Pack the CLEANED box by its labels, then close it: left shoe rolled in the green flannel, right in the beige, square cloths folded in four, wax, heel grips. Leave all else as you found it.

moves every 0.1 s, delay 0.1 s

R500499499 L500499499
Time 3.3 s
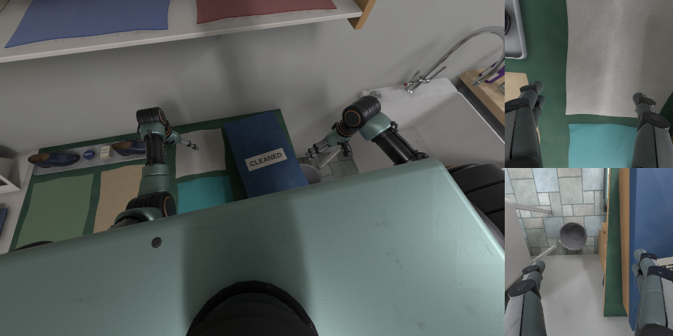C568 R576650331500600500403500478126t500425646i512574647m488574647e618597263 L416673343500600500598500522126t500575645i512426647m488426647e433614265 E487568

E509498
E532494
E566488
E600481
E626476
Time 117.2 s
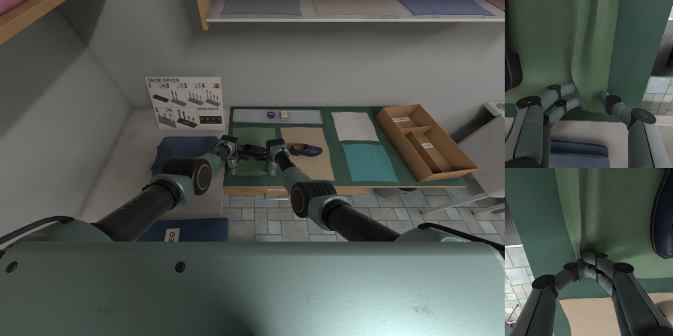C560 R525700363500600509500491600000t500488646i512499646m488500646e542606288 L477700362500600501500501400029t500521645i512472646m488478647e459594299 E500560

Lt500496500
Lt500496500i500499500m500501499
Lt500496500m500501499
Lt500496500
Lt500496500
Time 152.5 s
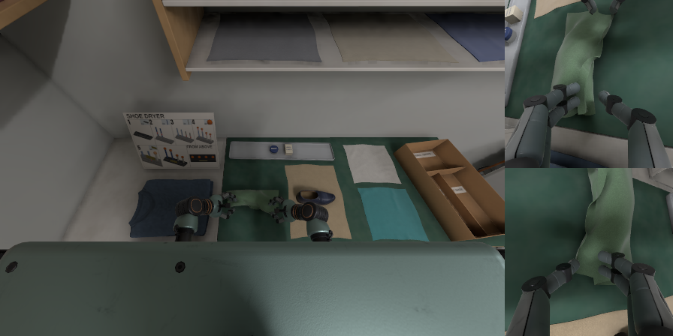C560 R525691306449581530499465594026t500478646i512521647m488521646e554622212 L478685310552580531501535406026t500522646i512479647m488479647e449622214 E500560

R506490496497501498500 L494492496497499502500
R508487497496501498500 L492489495496499503500
R510485497495501497500 L490487496495499504500m500501500
R511482500494500496500 L489486497494499505500
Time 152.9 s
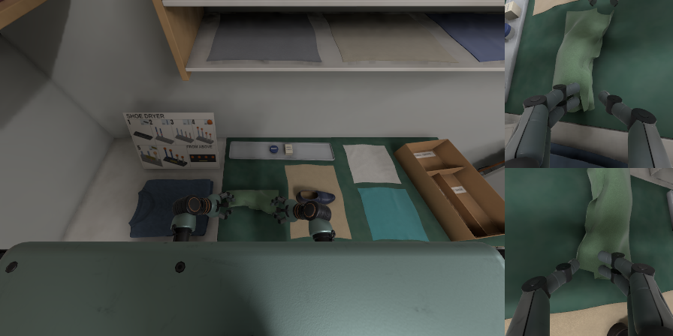C560 R527687305451583528500468595026t500478646i512521647m488521646e555621211 L476682308550582528501532405027t500522646i512479647m488479647e448622214 E500560

R511481502493501496500 L489485499493499505500
R512480504492501496500 L488485500492499504500
R512480506492501496500 L487485501492499504500
R512480506493500496500 L487485502493499505500
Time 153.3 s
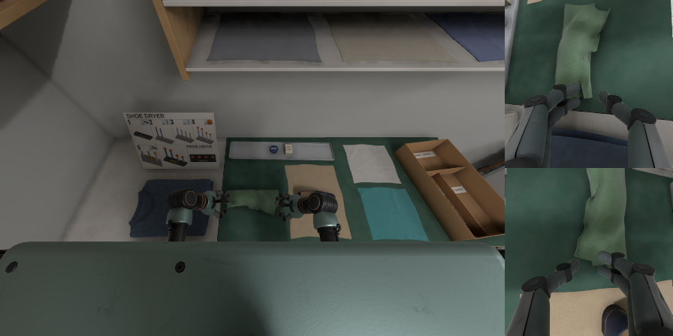C560 R532680305456588520499477597026t500478646i512521647m488521646e556623215 L471677307544587520500523403026t500522646i512479647m488479647e447623216 E500560

R511481506493500496500 L488486502493499505500
R511481505493501495500 L489486501493500504500
R510483505493501496500 L490488501493500504500
R508485504494500497500 L491489500494499503500
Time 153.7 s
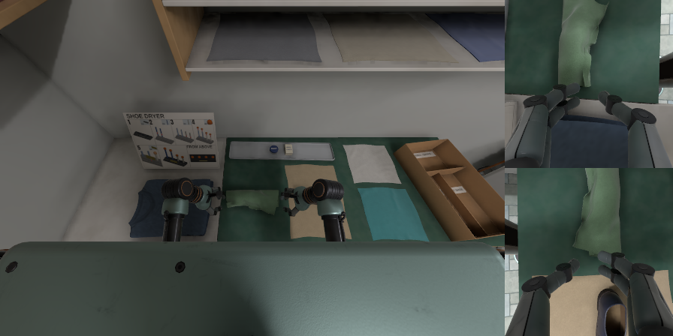C560 R537672308462592511499488599026t500478646i512521647m488521646e559625222 L466671308538592512501513401026t500522646i512479647m488479647e445625222 E500560

R507488503495500497500 L493491500496499502500
R505492502 L495494500497500502500
R503495500
R501498499499500500500
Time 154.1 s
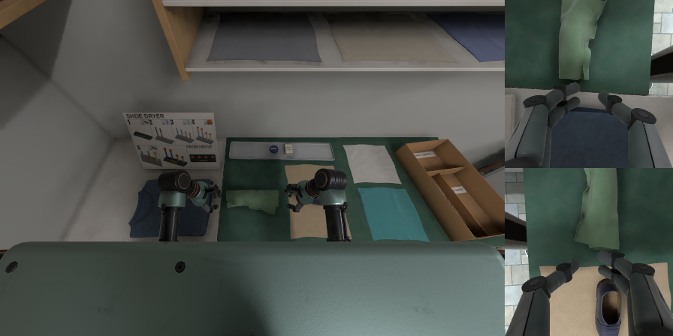C560 R540668309466594505499494600026t500478646i512521647m488521646e560626228 L462668308534594506501506400026t500522646i512479647m488479647e443625226 E500560

R500499499
R499499499500500500500 L500499499
L500499499
B497497500
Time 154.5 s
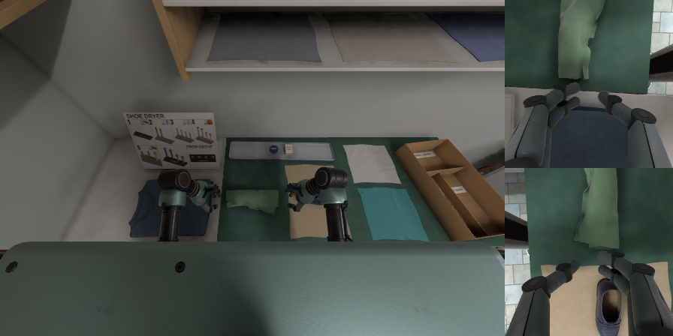C560 R540667309466594504499495600026t500478646i512521647m488521646e560626229 L462668308534594505501505400026t500522646i512479647m488479647e443626227 E500560

B491491500
B483484500
B476478500
B470471500
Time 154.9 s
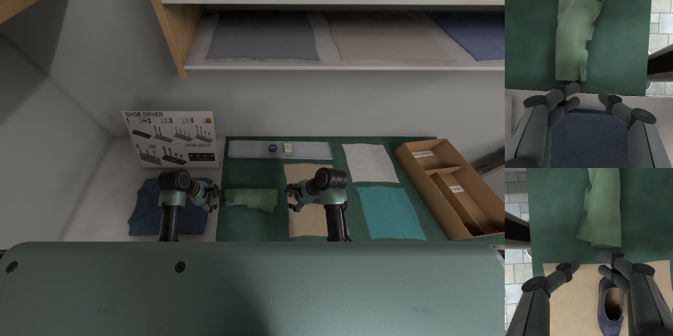C560 R541667308466594504499495600026t500478646i512521647m488521646e562626226 L463668307534594505501505400026t500522646i512479647m488479647e445625225 E500560

B465466500
B460462500
R501500501 B454457500
B451453500
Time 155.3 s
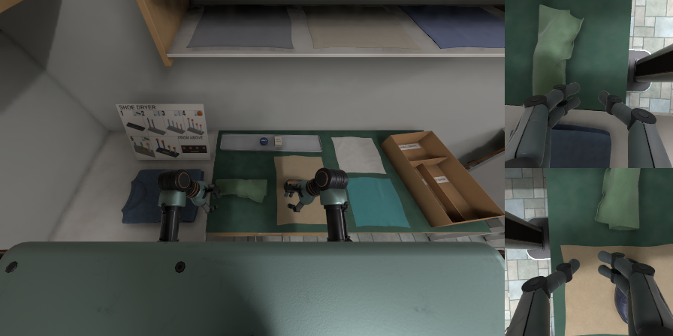C560 R540667309466594504499495600026t500478646i512521647m488521646e560626228 L462667308534594505501505400026t500522646i512479647m488479647e443625226 E500560

B449451500
B447450499
B447450499
B447449500
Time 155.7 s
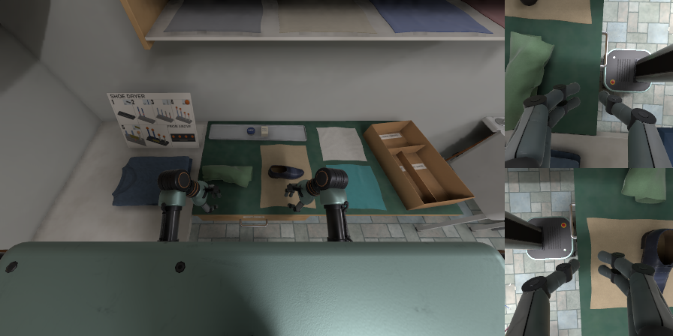C560 R540667309466594505499495600026t500478646i512521647m488521646e560626228 L462667308534594505501505400026t500522646i512479647m488479647e443625227 E500560

B448450500
B450452500
B453455500
B458460500
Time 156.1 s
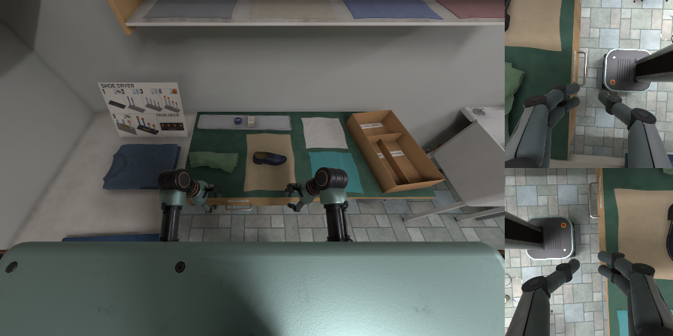C560 R540667309466594504499495600026t500478646i512521647m488521646e561626228 L462668308534594505501505400026t500522646i512479647m488479647e443626227 E500560

B462464500
B468470500
B473474500
B479481500
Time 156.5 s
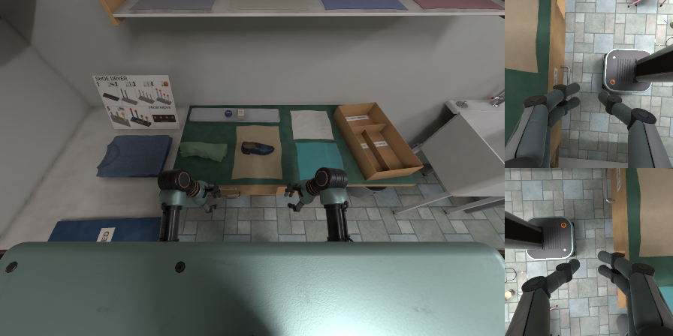C560 R540667310466594505499495600026t500478646i512521647m488521646e560626229 L462667309534594506501506400026t500522646i512479647m488479647e442626228 E500560

B486487500
hold
hold
hold
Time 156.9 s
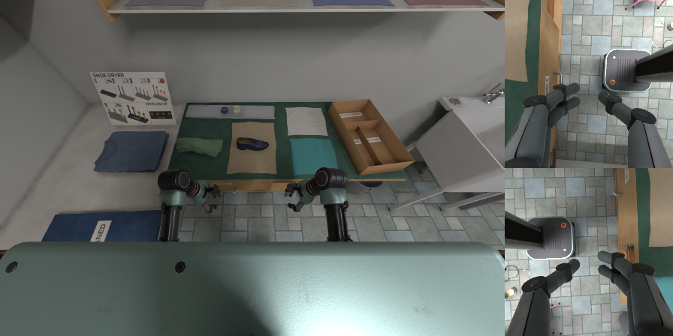C560 R540667310465594505499495600026t500478646i512521647m488521646e559626230 L462667309534594506501506400026t500522646i512479647m488479647e442626228 E500560

hold
hold
hold
R500500503t500498500i500502500m500502500 L503499503t500502500i500498500m500498500
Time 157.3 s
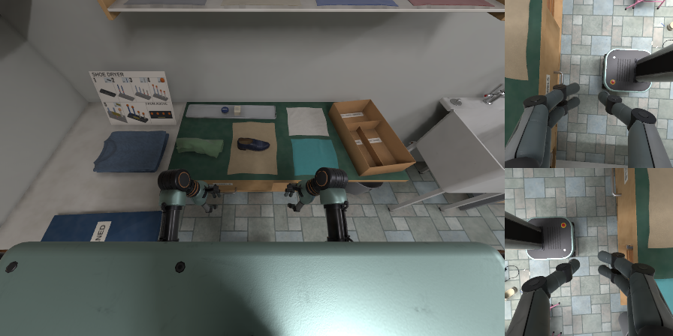C560 R541667309466594504499495600026t500478646i512521647m488521646e561626228 L463668308534594505501505400026t500522646i512479647m488479647e444625226 E500560

R497501511 L503501510
R494503520499500500500 L504504520499500500500m500498500
R493505527 L505505527
R492506533499500500500 L507505533499500500500
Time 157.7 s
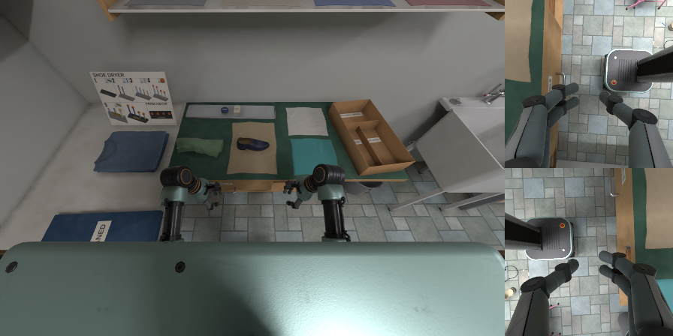C560 R539668314466594504499495600029t500476646i512523647m488523646e559626233 L463668313534594505501505400029t500524646i512477647m488478647e444626232 E500560

R492506536499500500500 L508506535499500500500
R491506537499500500500 L509506537498500500500
R491507537499501500500 L509506537
R490507538499501500500 L509507538499500500500
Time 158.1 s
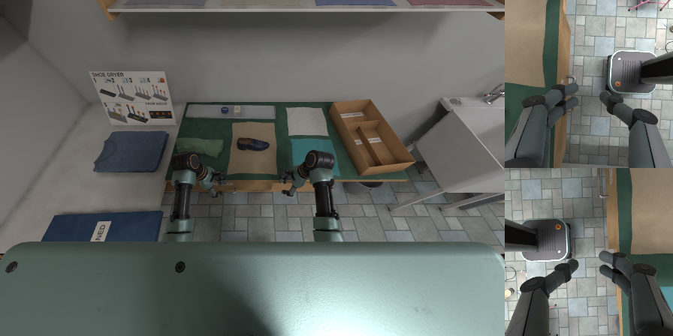C560 R536671328466594502499498600030t500476646i512523647m488523646e555626248 L466671326534594502501502400030t500524646i512477647m488477647e447626246 E500560

R490508538499500499500 L509508537499500501500
R490509536500500498500 L509509536499500502500
R490511534500500497500 L509511534500500503500
R490513530500500496500 L508513531501500505500
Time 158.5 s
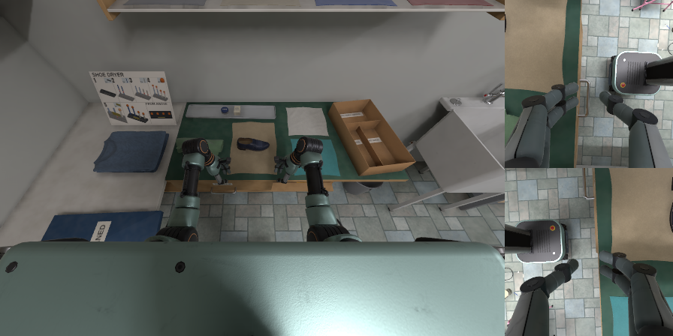C560 R532675344467594500500500600030t500476646i512523647m488523646e553622264 L470675342533594500500500400030t500524646i512477647m488477647e450622262 E500560

R489514529500500494500 L508514529501500506500
R490516525501501493500 L508515526500500507500
R491516522501501492500 L508516522500500507500
R493516515501500491500 L506516516501500508500
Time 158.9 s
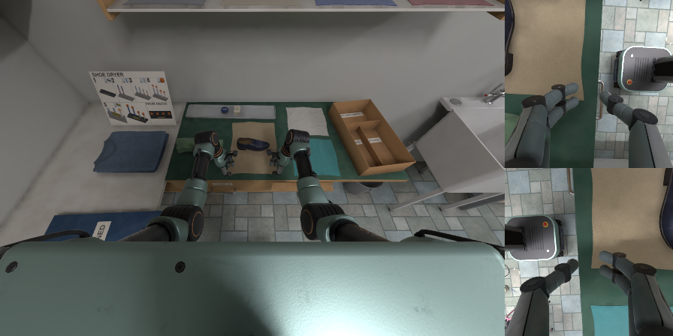C560 R527681356474596500500500600030t500476646i512523647m488523646e549615277 L473681355526597499500499400030t500524646i512477647m488477647e453616275 E500560

R494515510501500491500 L505515510501500509500
R496514504500500491500 L504513504501500510500
R497511501500500491500 L503511501501500509500
R498508499501500493500 L502509499501500507500
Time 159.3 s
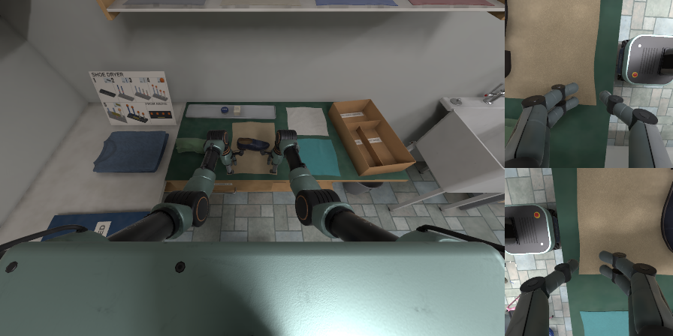C560 R525689361486599500500500600030t500476646i512523647m488523646e545610284 L475688360513599500500500400030t500524646i512477647m488477647e457611283 E500560

R499505498501500495500 L500505499501500505500
R500502499 L500502498
L501500498500500501500
hold
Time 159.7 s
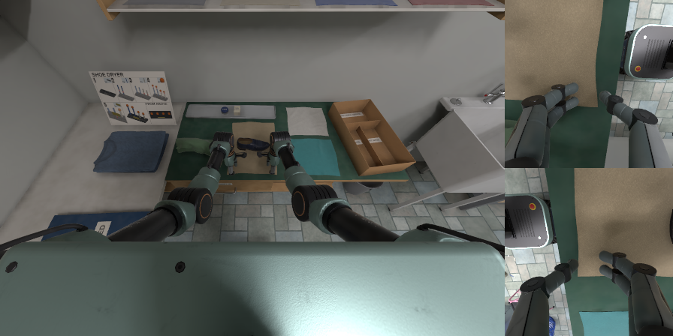C560 R525691361494600500500500600030t500476646i512523647m488523646e543608286 L475691360506600500500500400030t500524646i512477647m488477647e459609284 E500560

hold
R500500498500500499500 L500500499
R499501498500500498500 L500501500501500501500
R499502498501500497500 L499503501501500503500
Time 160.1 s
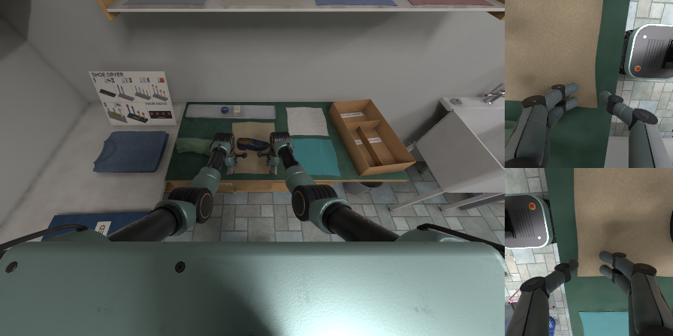C560 R525692361494600500500500600030t500476646i512523647m488523646e542608286 L476692360506600500500500400030t500524646i512477647m488477647e459609285 E500560

R499503498502500497500 L500503501501500503500
R499505497501500497500 L500504501501500503500
R500504498501500497500 L500504501501500503500
R500503499 L500503500
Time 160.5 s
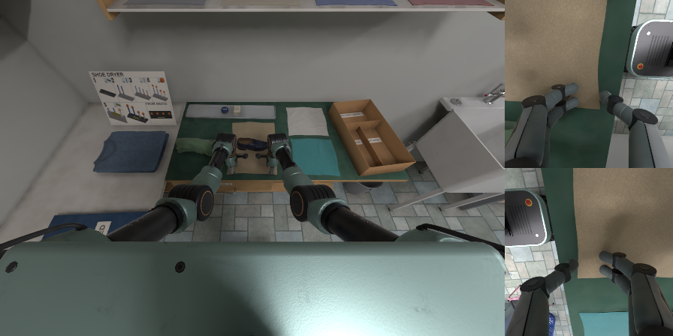C560 R525694360498600502500498600030t500476646i512523647m488523646e541607286 L476693361502600501500501400030t500524646i512477647m488477647e460607286 E500560

R500503498 L500502499
R500502498 L500502499
R500501499 L499502499
R500501499 L499501499
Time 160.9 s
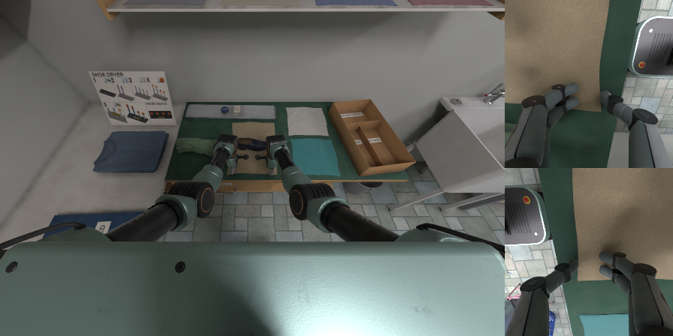C560 R525695360500600502500498600030t500476646i512523647m488523646e541607287 L476695361500600502500502400030t500524646i512477647m488477647e460606288 E500560

R500502499 L500501498
L500501498
hold
R501500498
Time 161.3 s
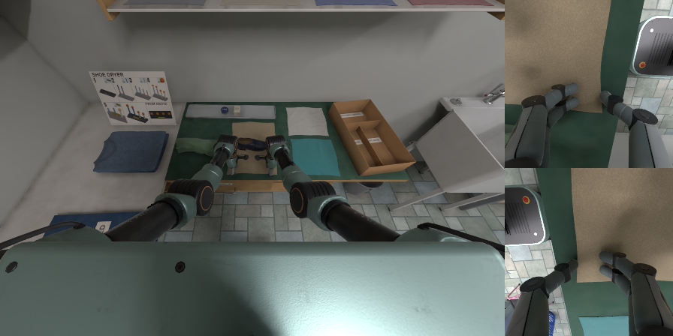C560 R525696361500600502500498600030t500476646i512523647m488523646e541606288 L476696362500600502500502400030t500524646i512477647m488477647e460605289 E500560

Li500500499
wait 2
R500500499t500505500i500495500m500496500 L500500499t500495500i500504500m500505500
R500500500
R500500501t500505500i500495500m500496500 L500500500t500495500m500505500
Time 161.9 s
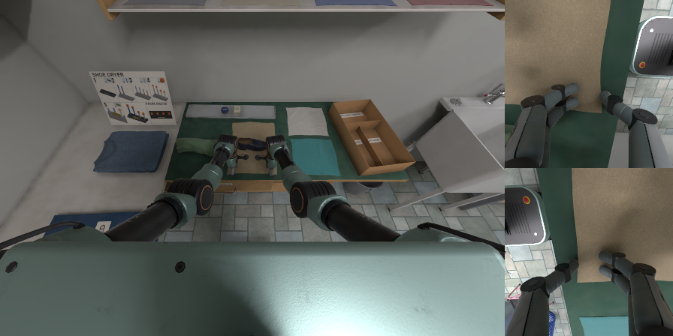C560 R525696361500600502500498600027t500477646i512521647m488522646e541606288 L476696362500600502500502400027t500523646i512478646m488478647e460605289 E500560

Rt500506500i500495500m500496500 L500501501t500494500i500504501m500506500
R501501502t500506500i500495500m500496500 L500501501t500495500i500504501
R501501502t500506499i500495500m500496500 Lt500494500i500505500m500506500
R501501503t500507499i500495500m500496500 L500501500t500493499i500506499m500507499
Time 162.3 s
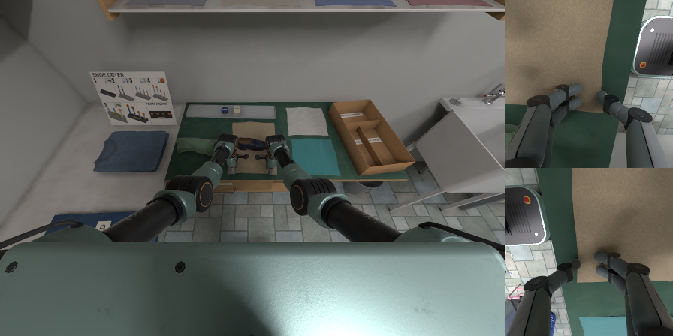C560 R524696362500600501499499600020t500479647i512515647m488517646e541605290 L476696363500600502500502400018t500517646i512483647m488482647e460604291 E500560

Rt500507499i500495500m500496500 L500501500t500494499i500506499
R501501501i500495500m500496500 L500501499t500494500i500505500m500507500
R501501501t500507499i500495500m500496500 L500501499t500495500i500505500m500506500
R501501501i500494499m500495500 Lt500495500i500505500m500503499
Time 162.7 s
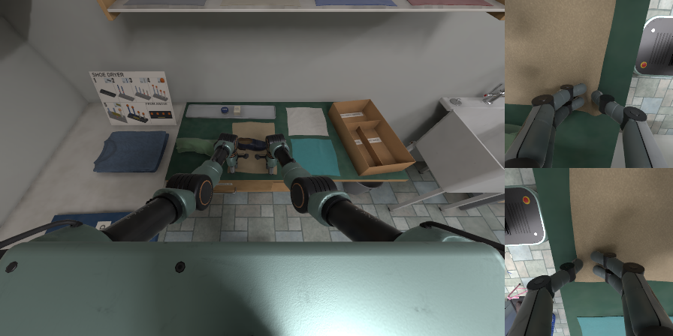C560 R524696362500600502500498600011t500483646i512510647m488512646e541604291 L476696364500600502500502400007t500511646i512489647m488486648e460603292 E500560

R501501502t500506499i500494499m500495500 L500501499t500498500i500505500m500501499
Rt500506500i500494500m500495500 Lt500499499i500506500
Ri500495500m500495500 Lt500493497i500504498m500504499
Rt500506499i500495500m500495500 L499502498t500484492i500511494m500512495
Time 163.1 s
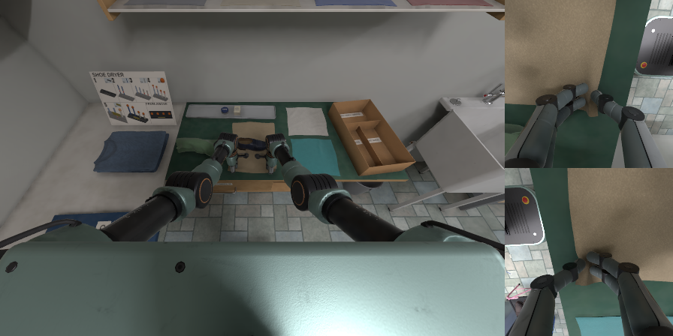C560 R524696363500600502500498600002t500487646i512504647m488508647e542603292 L476696364500600502500502400004t500511646i512492648m488488647e460602293 E500560

Rt500508499m500494500 Lt500476487i500517491m500518492
Rt500507499m500494500 Lt500478486i500516491m500519491
Rt500503498m500498499 Lt500481489i500512494
Rt500513494i500491496m500490496 L500500497
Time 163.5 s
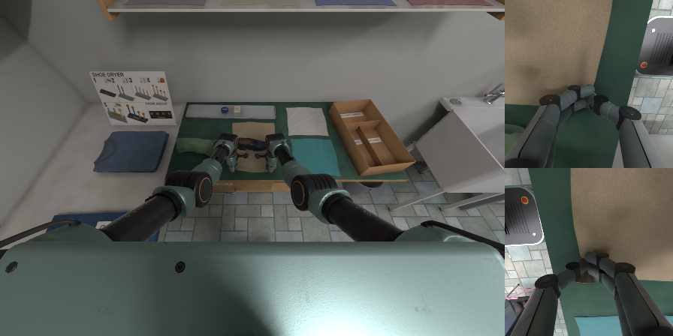C560 R524696363500600502499498600000t500490647i512502647m488505648e542603292 L476696364500600502500502400000t500502642i512500643m488490646e459602293 E500560

Rt500522488i500484491m500483491
Rt500528484i500479488m500479488
hold
hold
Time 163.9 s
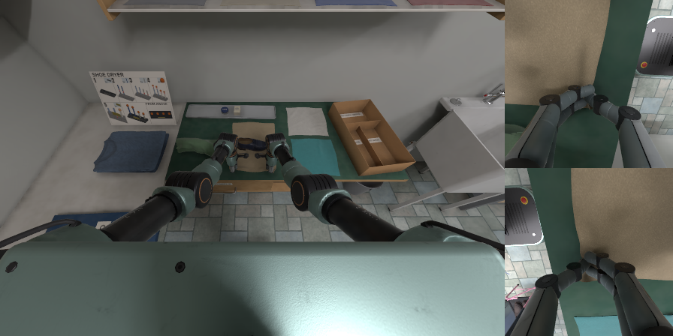C560 R524696364499600503500497600000t500494645i512501647m488502646e542603292 L476696364500600502500502400000t500502643i512500643m488490646e459602293 E500560

Rt500515490i500486492m500486492
hold
hold
hold
L500500497500500500500
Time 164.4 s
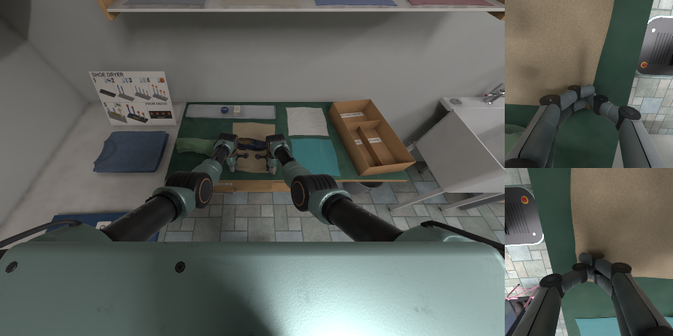C560 R525697363500600502500498600000t500502641i512494643m488496643e542603292 L475696364500600502500502400000t500502643i512500643m488490646e459602293 E500560

hold
hold
hold
hold
hold
hold
hold
hold
hold
hold
hold
hold
hold
Lt500482489
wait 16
R500497498 L500499497
R500496498 L500497497
R500494498 L500495497
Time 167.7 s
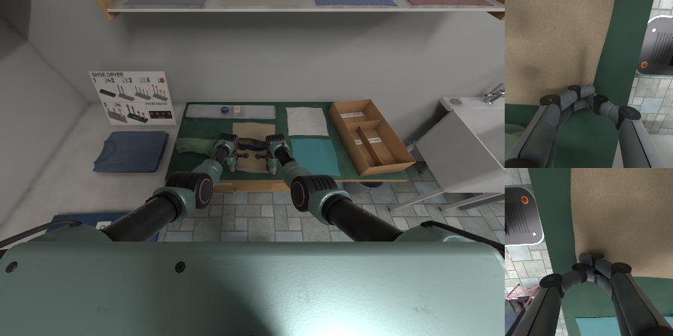C560 R525696363500600502500498600000t500502641i512494643m488496643e542603291 L475696364500600502500502400000t500502643i512500643m488490646e459602292 E500560

R500493499 L500494497
R500492498 L500492498
R500493498 L500492498
R500494498t500492504i500510503m500508503 L500493498
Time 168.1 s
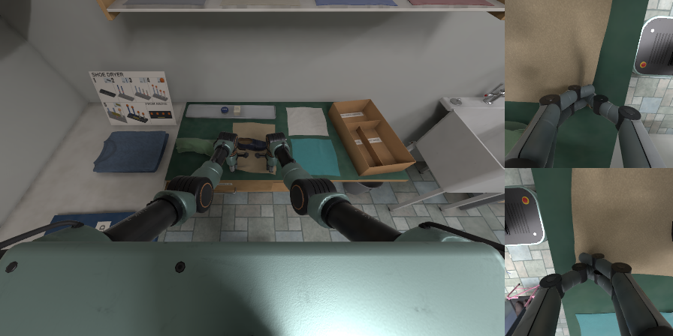C560 R525694362500600502500498600000t500502641i512494643m488496643e541605289 L476694363500600502500502400000t500502643i512500643m488490646e460604290 E500560

R500495499t500491504m500508504
L500497499
Rt500493503
Rt500492503i500507503m500506502
Rt500492502
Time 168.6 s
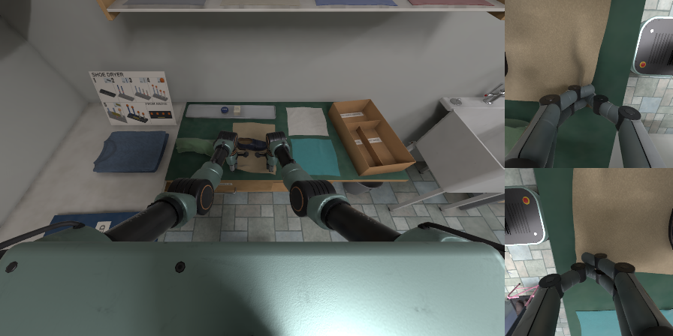C560 R524693363500600502500498600000t500501641i512498644m488499644e541605288 L476693363500600502500502400000t500502643i512500643m488490646e460605289 E500560

hold
Rt500493502
R500498498 L499498498
Rt500493502
Ri500508503
Rt500492502m500507503
Ri500509504m500508503
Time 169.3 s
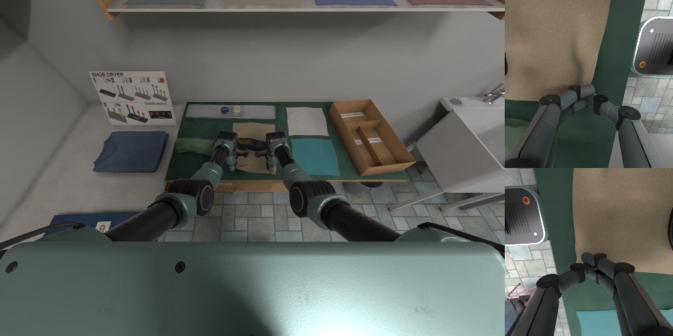C560 R524693363500600502500498600000t500500640i512497644m488498644e541606288 L475693363500600502500502400000t500502643i512500643m488490646e460605289 E500560

hold
Rt500492502i500510504
Rm500509504
hold
Rt500492503
Rt500490503i500513505m500512504
R500498499t500481504i500523506m500521505
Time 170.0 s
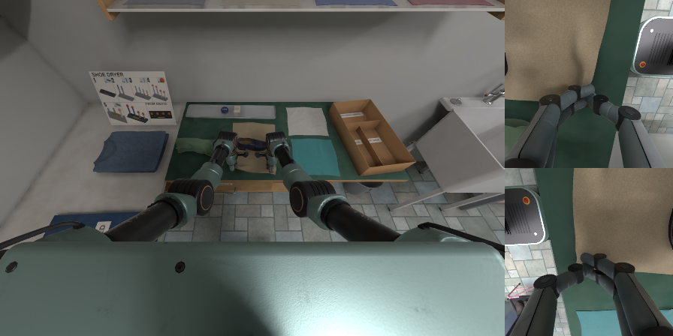C560 R524693362500600502500498600000t500499639i512496643m488498644e541606288 L475693363500600502500502400000t500502643i512500643m488490646e460605289 E500560

R500497500t500470505i500528506m500532506
R500497501t500470504i500532505m500525503
R500497502t500483501i500520501m500518500
R500496503t500494500i500510499m500508499
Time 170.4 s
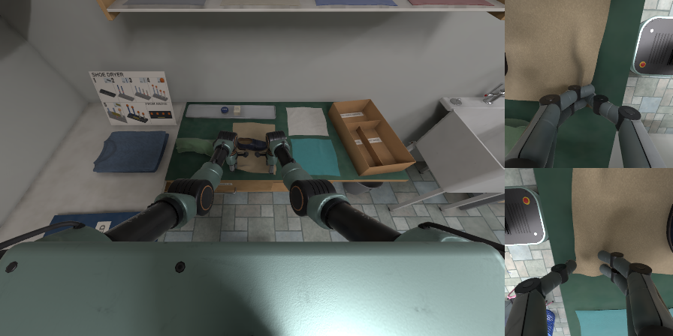C560 R524692363500600502500498600038t500470644i512525649m488526649e541605289 L475693363500600502500502400000t500502643i512500643m488490646e460605289 E500560

R500496503t500499501m500504499
R500497502t500501501i500500499m500500499
R500497501t500502501
R500497501i500499500m500499500
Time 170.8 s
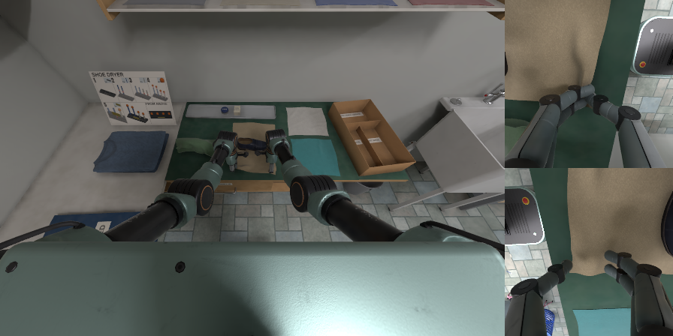C560 R524692365500600502500498600046t500468644i512531648m488531647e541603291 L475693363500600502500502400000t500502643i512500643m488490646e460605289 E500560

Rm500499500
R500498499t500501500i500499499
R500498498i500499499
Rm500499499
Rt500501501i500499500
R500500498t500502501i500499500m500499500 L500500498
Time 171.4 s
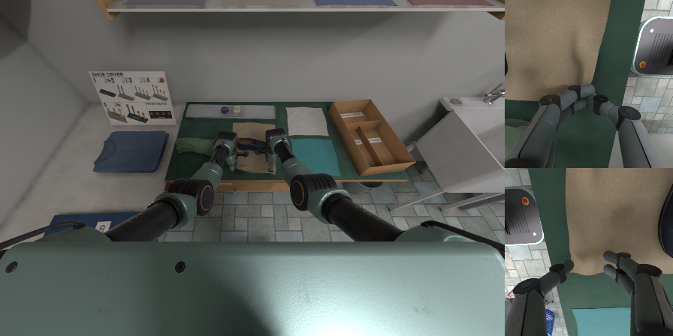C560 R524691365500600502500498600043t500469645i512529647m488529647e541603292 L475693363500600502500502400000t500502643i512500643m488490646e460605289 E500560

R500504498m500499500e500503503 L500504498e500504502
R500508498t500501500e500508503 L500508499e500508502
R500507498e500508502 L500507499e500508502
hold
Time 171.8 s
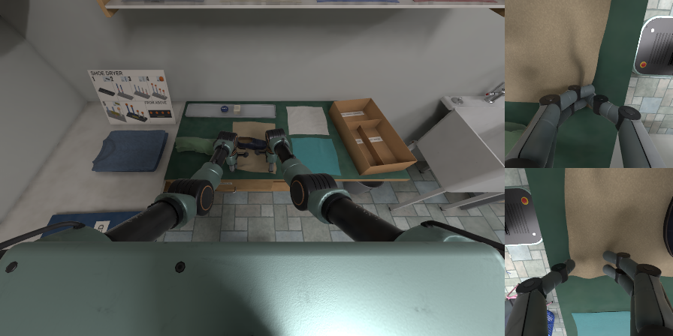C560 R524691365500600502500498600040t500471646i512528647m488528647e541602292 L475693363500600502500502400000t500502643i512500643m488490646e460605289 E500560

hold
hold
hold
hold
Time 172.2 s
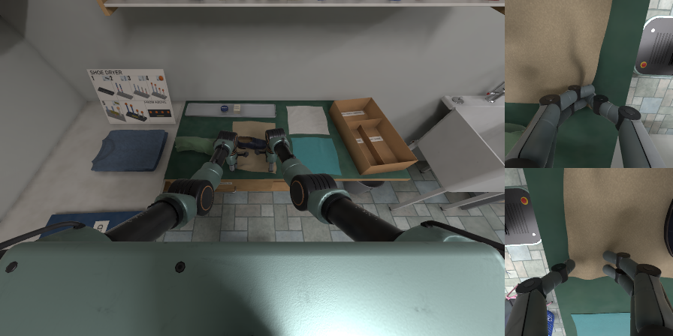C560 R524691365500600502500498600040t500471646i512528647m488528647e541603292 L476693363500600502500502400000t500502643i512500643m488490646e460605289 E500560

R500500499
R500500500
R499501500
R499501500
R499502500
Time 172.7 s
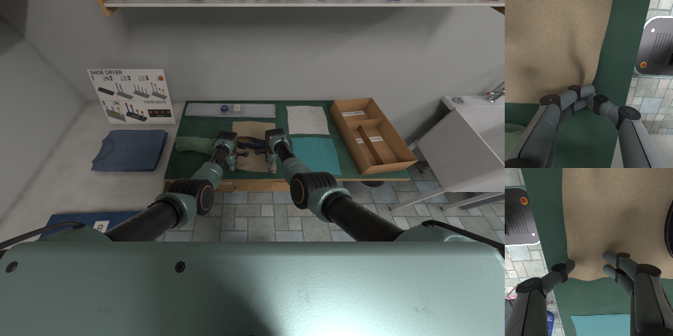C560 R524692366500600502500498600040t500471646i512528647m488528647e541601293 L476693363500600502500502400000t500502643i512500643m488490646e460605289 E500560

R500502499
R500502499
R500501498
R500501498
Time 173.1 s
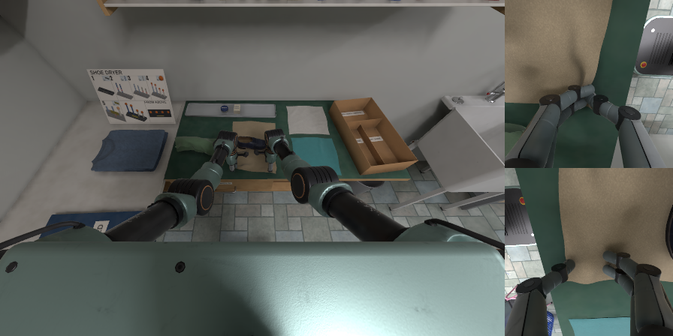C560 R523693366500600502500498600040t500471645i512528647m488528647e541599296 L475693363500600502500502400000t500502643i512500643m488490646e460605289 E500560

R500502498
hold
hold
hold
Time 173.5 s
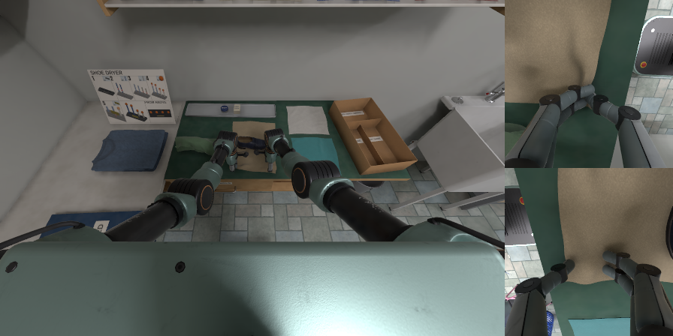C560 R523693367500600502499498600040t500471645i512528647m488528647e541596299 L475693364500600502500502400000t500502643i512500643m488490646e460605290 E500560

Rt500504500i500495500m500495500
hold
Ri500495500
Rt500505500i500495500m500495500
Ri500495500m500495500
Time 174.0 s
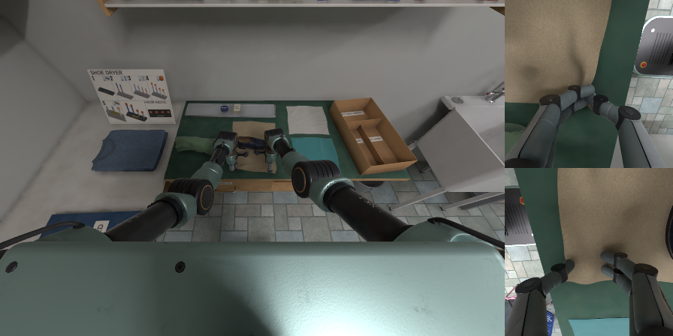C560 R523693367500600502499498600037t500471646i512524647m488525647e541596299 L475692364500600502500502400000t500502643i512500643m488490646e460605290 E500560

Rt500501500i500495500m500495500
Ri500494500m500494500
Ri500495500
R500502496500501500500t500501500i500495500m500493500
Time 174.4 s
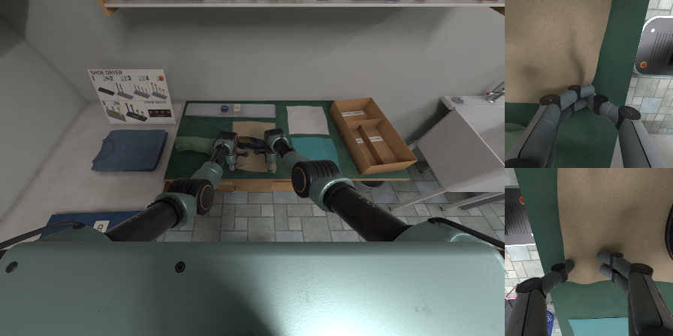C560 R523693367500600502499498600034t500470646i512519647m488523647e541596299 L475693364500600502500502400000t500502643i512500643m488490646e460605290 E500560

Ri500494500
Ri500494500m500498499
Ri500494500
Ri500494500
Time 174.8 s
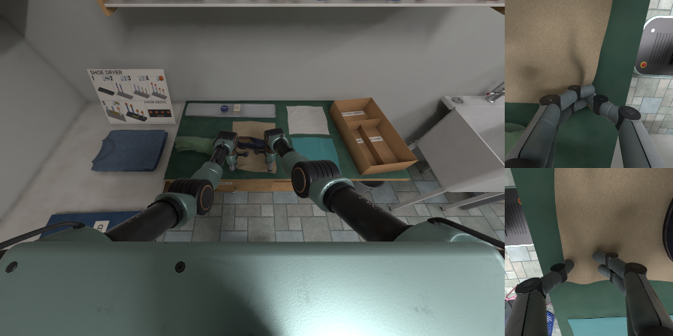C560 R523693367500600503500497600030t500470646i512512647m488521648e541596298 L475693363500600502500502400000t500502643i512500643m488490646e460605289 E500560

Ri500494500
Rt500505499i500495498m500496499
Rt500516495i500488494m500489496
Rt500525491i500482491m500482494
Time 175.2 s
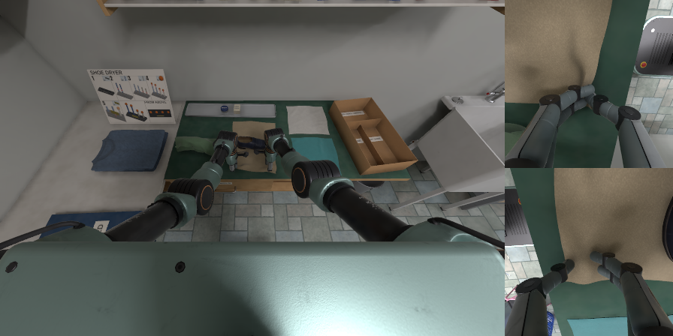C560 R523693367500600503500497600027t500471646i512509647m488520646e541596298 L475693363500600502500502400000t500502643i512500643m488490646e460605289 E500560

Rt500525490i500483491m500483493
Rt500517493i500487494m500487495
Rt500514494i500487494m500491497
hold
